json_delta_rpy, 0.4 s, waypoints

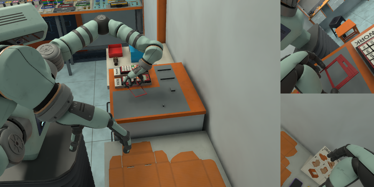R 364 -375 1307, 0 0 -100, 100 0 0, 81, tips 13 -10 103, 18 89 104, 3 90 105. L 415 286 973, -2 4 -100, 93 37 0, 33, tips 13 -9 92, 13 -72 93, 6 -38 54. Base. Camera 447 -695 1666, 0 80 -60, 100 -2 -4

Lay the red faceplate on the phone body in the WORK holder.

{"right": {"position": {"x": 0.0, "y": -0.1, "z": 0.1}}, "left": {"position": {"x": 10.1, "y": 38.6, "z": -0.6}, "rotation": {"roll": 0.8, "pitch": 0.2, "yaw": -36.8}, "grip": 0.22, "thumb": {"thumb_x": -0.8, "thumb_y": -4.4, "thumb_z": -0.9}, "index": {"index_x": 0.5, "index_y": 6.0, "index_z": -0.9}, "middle": {"middle_x": 0.0, "middle_y": 0.0, "middle_z": -0.1}}, "base": {"forward": 0.0, "left": -0.2, "turn_left": 0.0}}
